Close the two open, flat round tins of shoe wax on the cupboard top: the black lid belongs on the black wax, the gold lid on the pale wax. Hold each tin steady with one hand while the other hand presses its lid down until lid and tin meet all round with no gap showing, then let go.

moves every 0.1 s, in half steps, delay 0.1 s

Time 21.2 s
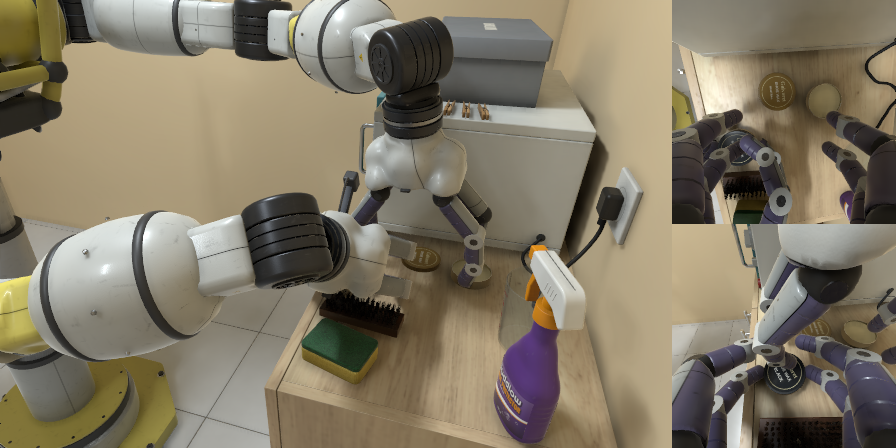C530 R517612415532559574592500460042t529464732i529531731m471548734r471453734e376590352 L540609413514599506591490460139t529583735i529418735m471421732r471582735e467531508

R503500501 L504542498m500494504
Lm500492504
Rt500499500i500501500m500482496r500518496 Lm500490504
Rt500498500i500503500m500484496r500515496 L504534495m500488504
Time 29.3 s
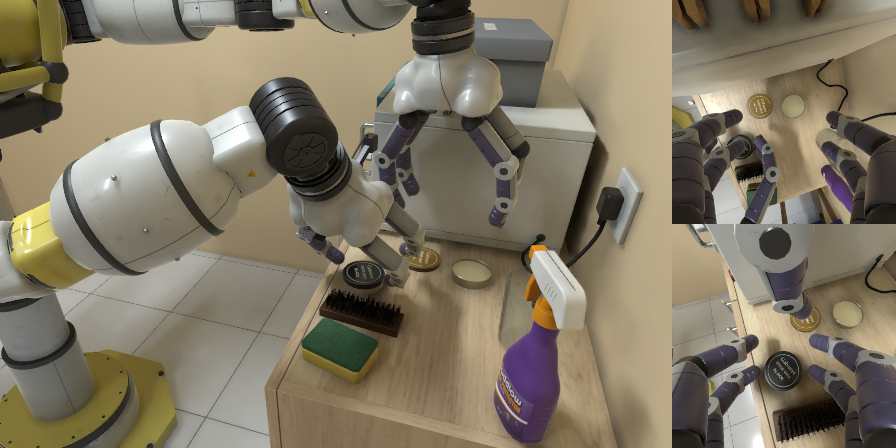C530 R519608416533582547581500442081t529447734i529553734m471554734r471446734e382578353 L551583417518598501583486445139t529583735i529418735m471417735r471582735e468517511

Rt500511500i500488500m500488500r500511500
Rt500511500i500489500m500488500r500511500
Rt500501500i500498500m500498500r500501500
Rt500504499i500494499m500494499r500506499
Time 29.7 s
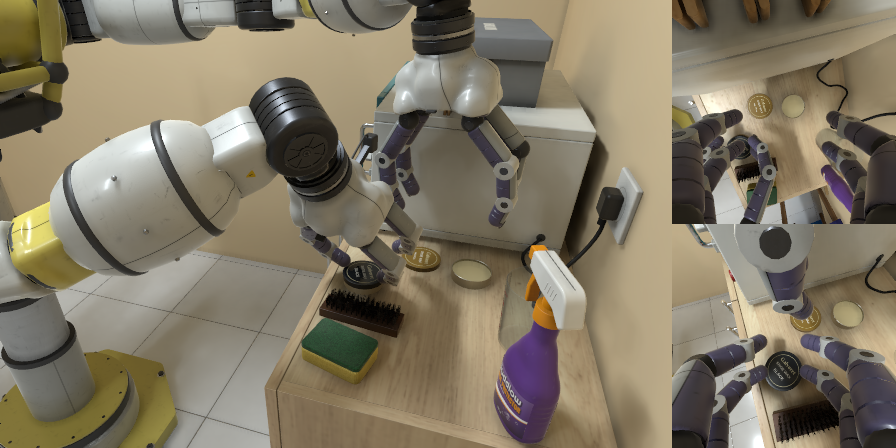C530 R519608416533582547581500442051t529462734i529538734m471539735r471459734e382578353 L551583417518598501583485445139t529583735i529418735m471417735r471582735e468517511

Rt500507498i500489497m500489497r500512497
Rt500511498i500485497m500485497r500515497
Ri500489497m500486496
hold
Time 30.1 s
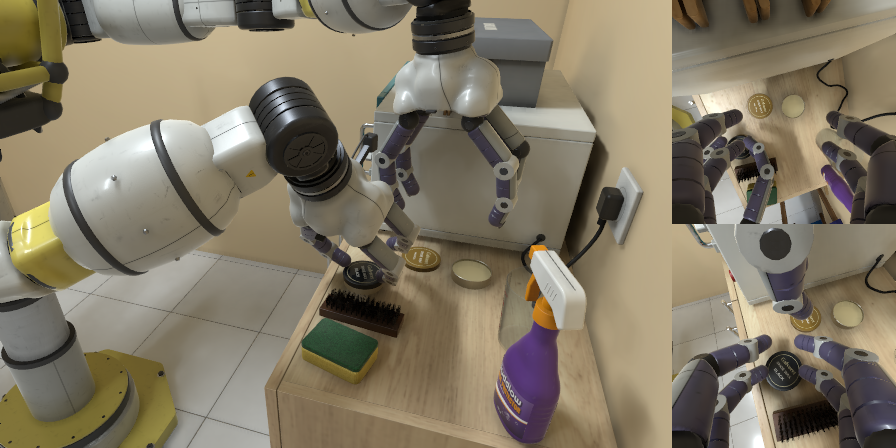C530 R519608416533582547581500442032t529470732i529527732m471538735r471459734e382578353 L551583417518598501583485445139t529583735i529418735m471417735r471582735e468517511

Rt500500499i500499500
Rt500494502i500510504m500496500r500506500
R500498500m500495500r500508500
R501494502r500509500
R503490501t500498501m500494499r500509499
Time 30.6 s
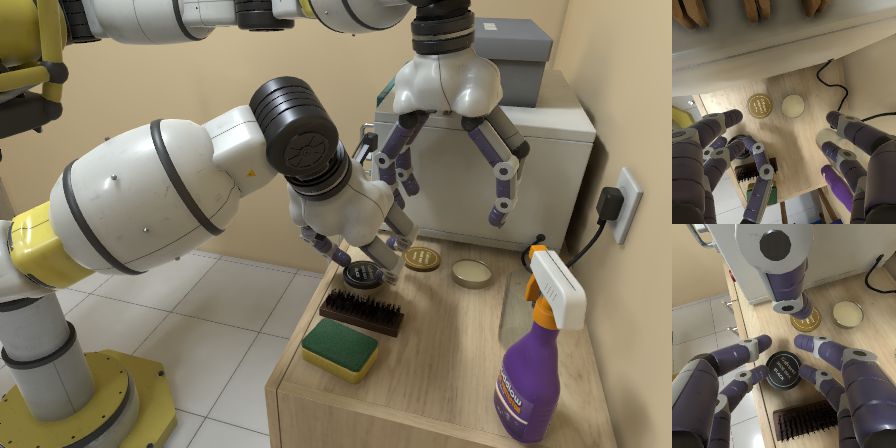C530 R519608416533582547581500442039t529467734i529531734m471539735r471460735e382578353 L551583417518598501583485445139t529583735i529418735m471417735r471582735e468517511

R500484500m500492498r500509498
R500486500i500501500m500491498r500509498
Rm500490498r500510497
Rm500489498r500511497
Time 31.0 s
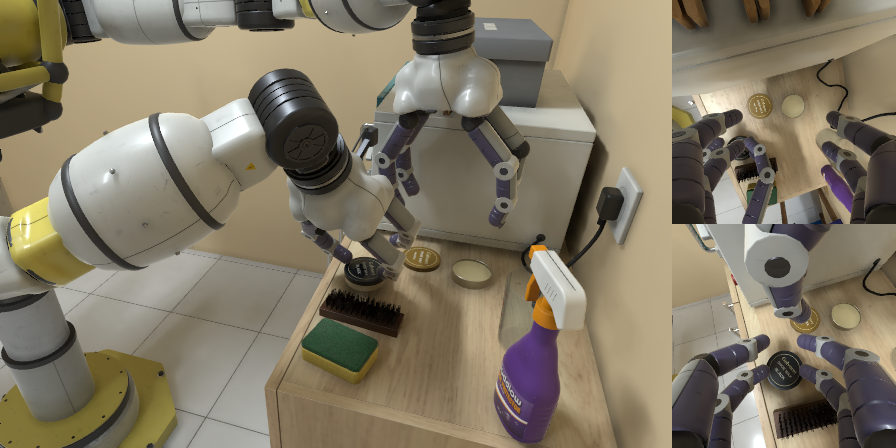C530 R519606416533582547581500442044t529465734i529534735m471540736r471462736e383577353 L551583417518598501583486446139t529583735i529418735m471417735r471582735e468517511

Rm500488497
Rm500487497r500512496
Rm500486496r500513496
R500504500
R499510498m500485496r500514496
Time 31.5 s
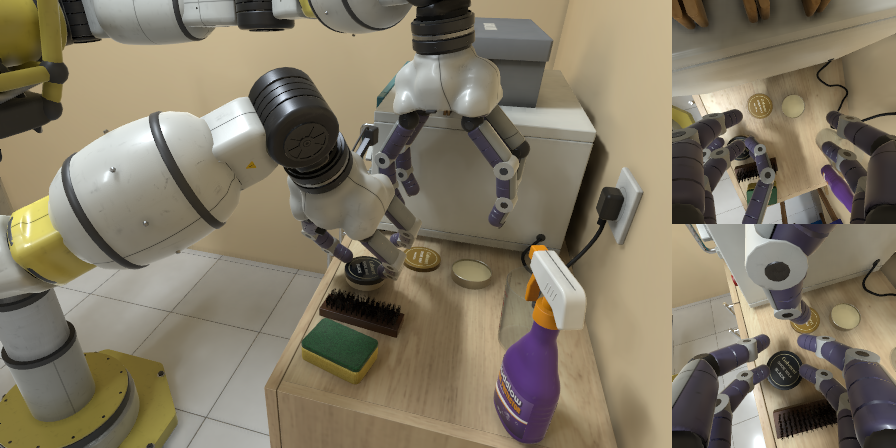C530 R519606416533582547581500442044t529465735i529535735m471540736r471462736e383577353 L551583417518598501583486445139t529583735i529418735m471417735r471582735e468517511

R499512498m500484495r500515495
R500510500t500493500i500507500m500491495r500507496
Rt500481500i500519500m500504496r500494496
Rt500481500i500519500m500508496r500490496
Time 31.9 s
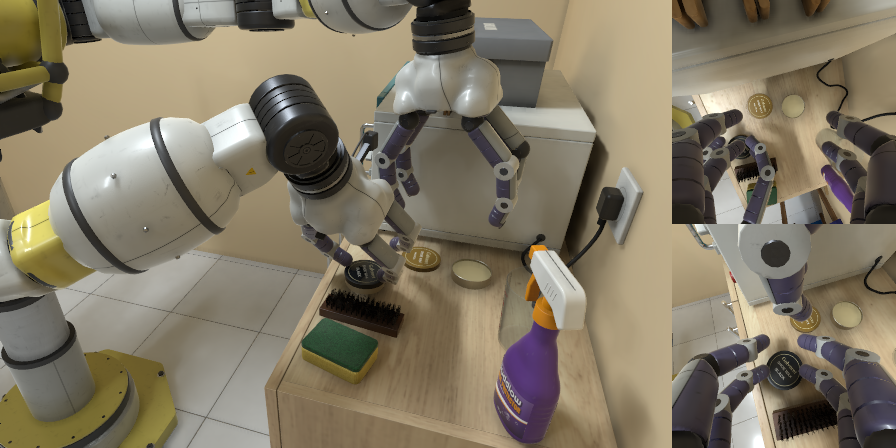C530 R519608416533582547581500442051t529461735i529538735m471539735r471461735e382578353 L551583417518598501583486446139t529583735i529418735m471417735r471582735e468517511

Rm500511498r500488498
Rt500496500m500512502r500488502
Rm500509503
Rr500496502
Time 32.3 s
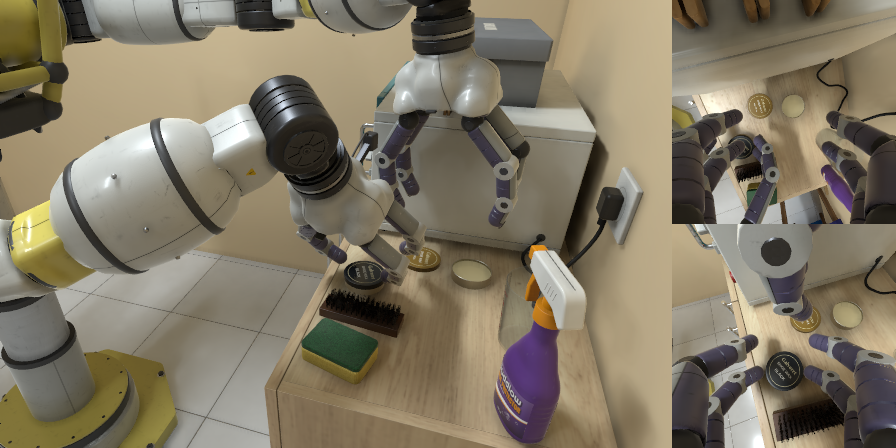C530 R519608416533582547581500442084t529445735i529554735m471549732r471449732e382578353 L551583417518598501583486445139t529583735i529418735m471417735r471582735e468517511

hold
hold
R499490498 Lt500493500i500506500m500506500r500494500
R498476496 Lt500488500i500511500m500511500r500489500
R497458495 Li500511500m500511500r500489500
